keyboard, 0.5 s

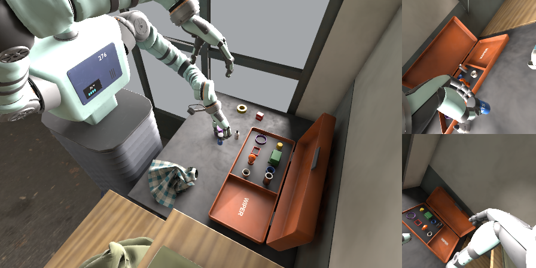R 14 300 463, 0 100 0, 88 0 -47, 81, tips 13 -10 103, 18 89 104, 3 90 105. L 58 691 559, 1 100 0, -73 1 68, 20, tips 13 -22 105, 18 -55 105, 4 -54 106. Base. Camera 1527, -3 77 64, 100 3 0

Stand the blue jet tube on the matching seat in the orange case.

L> d87 r29 s54 x15 thumb 0 -3 -1 index -1 1 0 middle 1 1 -1
